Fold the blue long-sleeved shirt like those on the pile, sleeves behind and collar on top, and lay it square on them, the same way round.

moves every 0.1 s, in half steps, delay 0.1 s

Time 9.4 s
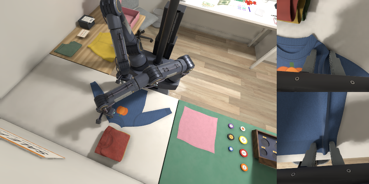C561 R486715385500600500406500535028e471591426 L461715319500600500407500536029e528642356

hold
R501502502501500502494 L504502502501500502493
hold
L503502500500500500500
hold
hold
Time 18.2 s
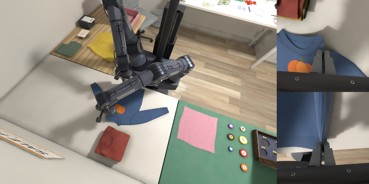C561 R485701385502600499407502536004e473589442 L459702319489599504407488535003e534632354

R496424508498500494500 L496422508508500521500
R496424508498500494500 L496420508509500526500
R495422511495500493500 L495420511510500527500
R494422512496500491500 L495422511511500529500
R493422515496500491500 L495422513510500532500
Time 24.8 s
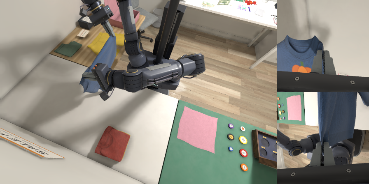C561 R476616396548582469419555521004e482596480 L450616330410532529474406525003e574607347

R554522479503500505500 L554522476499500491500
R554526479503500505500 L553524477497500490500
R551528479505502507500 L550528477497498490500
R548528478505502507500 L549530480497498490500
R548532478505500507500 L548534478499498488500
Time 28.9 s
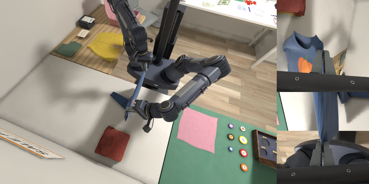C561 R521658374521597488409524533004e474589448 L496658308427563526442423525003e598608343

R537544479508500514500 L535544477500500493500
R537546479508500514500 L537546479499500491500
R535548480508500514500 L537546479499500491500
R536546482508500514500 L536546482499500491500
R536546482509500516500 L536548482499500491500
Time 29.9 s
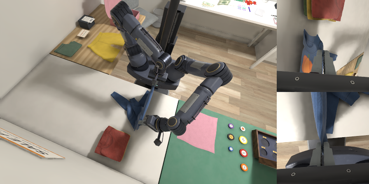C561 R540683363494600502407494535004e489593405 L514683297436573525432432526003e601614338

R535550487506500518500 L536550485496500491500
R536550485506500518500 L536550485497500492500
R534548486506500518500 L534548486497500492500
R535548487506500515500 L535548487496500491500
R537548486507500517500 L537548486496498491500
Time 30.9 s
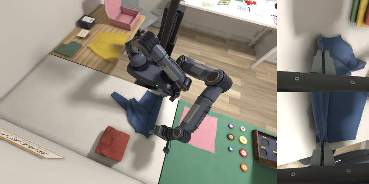C561 R559708354463592514414460533004e525614381 L533708289448583520422444529003e603621332

R520526493502500506500 L520524493498500494500
R512516496501500504500 L512516496
R506508498501500502500 L506508498
hold
R500500503500500500500
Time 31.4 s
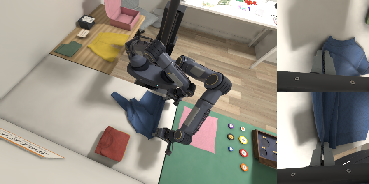C561 R563713353459590516416456532004e530619379 L537713287450585519421447530003e604623331

hold
R500498503
hold
hold
R498498501
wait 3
R503496500 L504496499
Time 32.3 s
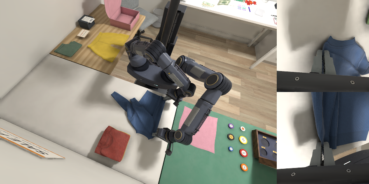C561 R563713353459590515416456532004e530619379 L537713287450585519421447530003e604623331

R510494497498500497500 L510496497
R519494496498500494500 L518494494498500501500
R524496493497500492500 L523494494500502503500
R527498490497502492500 L526496491
R529498492497502492500 L526498491501500502500
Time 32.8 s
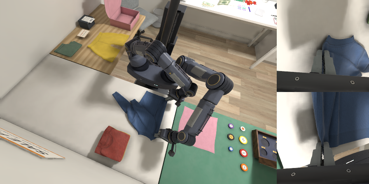C561 R568712351463592514414461533004e531620379 L542713285449584519422446530003e607623332

R529500492497502492500 L526500491501500502500
R527504493497500492500 L524502493501502502500
R523504494497500492500 L520504493501502502500
R515502497 L515504497
R507500500498500497500
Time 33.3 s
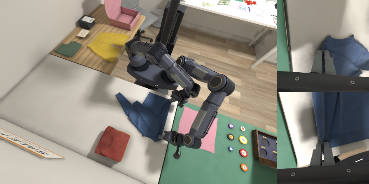C561 R574713348469594512412467534004e533621378 L548714283448583521423444530003e609625331

R503500500
hold
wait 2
R500498503500500500510 L501496502500500500511
R500496503500500500520 L501494502500500500521
R501494502 L503492500
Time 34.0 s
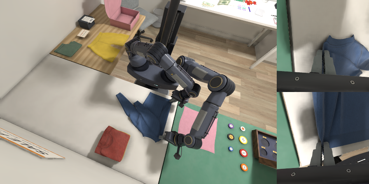C561 R574713348470595512412467534004e533621379 L548713283448583521423444530003e610625331

R503494500500500500522 L501492502500500500523
L501494502
R501496502 L503498500
R501494502 L503496500
R503492500 L504492499
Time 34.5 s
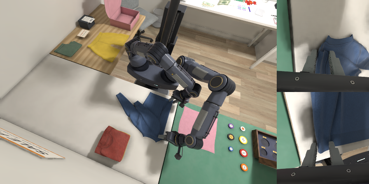C561 R575712348470595512412467534026e533621379 L549712282448583521423444530026e610625331

R506488498499500498500 L508486497
R509480499498500497504 L510480497497500500504
R510472497497500492500 L513472498498500497500
R510464497495500489506 L515464497497500492506
R506456498494500485500 L512456496495500486500
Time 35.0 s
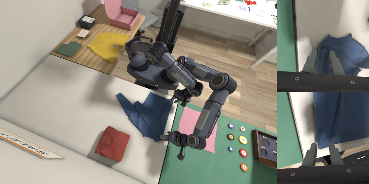C561 R577708347473596511411471535026e532619380 L552708281449584520422445531032e610622333

R501452502493500483500 L506452498494500485500
R498466501 L503466500495500489500
hold
L501498502
R500500503
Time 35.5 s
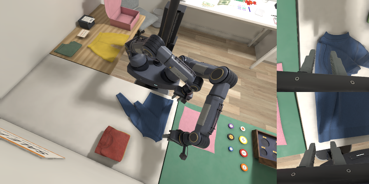C561 R578700347482598507409480536032e527614382 L554701280456588517418453532032e608617336

R498498504499500498500
hold
hold
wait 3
L497498502
hold
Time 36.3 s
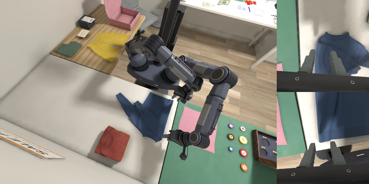C561 R578700347482598507409481536032e527613382 L553701280456588517418453532032e608617336

hold
L500498503
hold
R497498502
R487486502499502498500 L500494503
R474472501498504494500 L497488502499502498500
R455456502496506491500e440466513 L492482503498504494500
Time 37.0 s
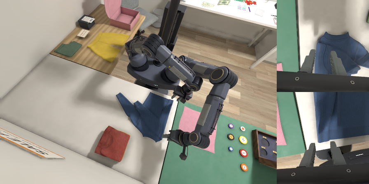C561 R575698347484598506409483537032e524611383 L553700280457588517418453533032e608617336

R441450503495508489500 L492478503497506492500
R430458501495510489500 L492476503498506494500
R430474501496512491500 L493478505497504495500
R425488502497514492500 L491480504497504495500
R421496502497516492500 L489480505497504495500
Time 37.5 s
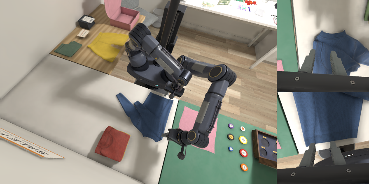C561 R559689346493600503412492546032e505602390 L551695281462591517417459537032e605614338

R417502500495518493500 L488478504498506494500
R415504501495518493500 L488478504498506494503
R415506501497520495500 L489482505498504494500
R417506500497520495500 L487482506497504495500
R421508499498520497500 L485482506497504495500
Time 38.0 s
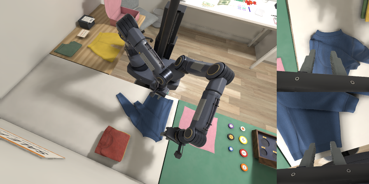C561 R537691346499600501420499560032e490597398 L548690282467593517417463542033e602613339

R421510499499520498500 L485482506
R426520499500518500500 L483484507498502497500
R426530496500518500500e466506504 L483484507498504497500
R431540495500518500500e469512495 L480484507498504497500
R433546496498518501500 L482488506498504497500
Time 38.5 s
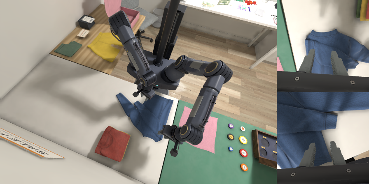C561 R518697345501600500431500573032e481597401 L544686283471594516417467545035e599611340

R446542497498514501500 L485488506498502497500
R462532498500510500500 L489490505
R479518498 L493494505499500498500
hold
hold
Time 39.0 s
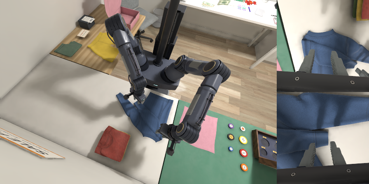C561 R510704344500600500437500578032e479599399 L541685283473595515417469546035e597611340

hold
R503504500
R504514499
R505524497
R505532497
R504534499
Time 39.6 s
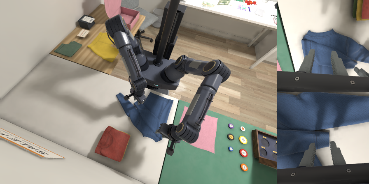C561 R510708343500600500437500578032e480601396 L541685283473595515417469546035e597611340

R503534500
R500528503
R500520503
R500510503
hold
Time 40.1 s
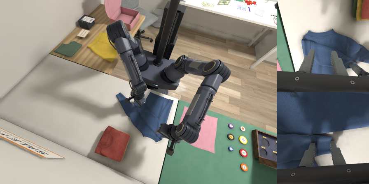C561 R511715343500600500437500578032e481603392 L541685283473595515417469546035e597611340

hold
R500500503500500500490
R500500503500500500490
R500500503500500500490
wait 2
R501500502500500500504
hold
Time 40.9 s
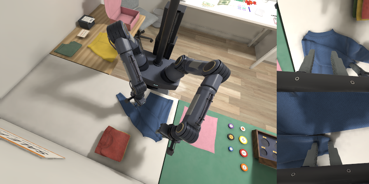C561 R511715343500600500437500578022e481603392 L541685283473595515417469546035e597611340

hold
R500500500500500500490
R502500499500500500490
R503500498498500501490
R505500497498500501492
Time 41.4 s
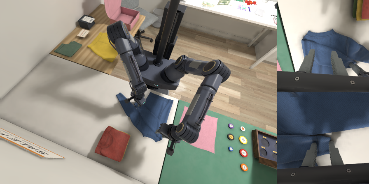C561 R511715342500600500437500578016e481603392 L541685283473595515417469546035e597611340

R505500497500500500492
R504500495
R504500495500500500492
R504500495500500500495
R503500498
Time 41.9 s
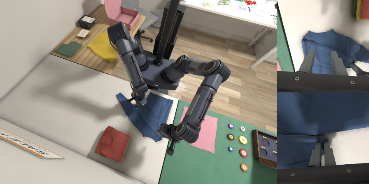C561 R512715341500600500437499578006e482604390 L541685283473595515417469546035e597611340

R503500498
R503500498
hold
hold
hold
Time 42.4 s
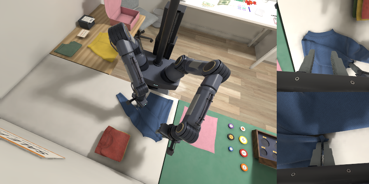C561 R513715340500600501437499578003e483604390 L541685283473595515417469546035e597611340

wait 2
R501492502499496498500
R506484501499490498500
R510476500500484500500
R513470501498480501500
R517466503500476500500
R518466502501474502500
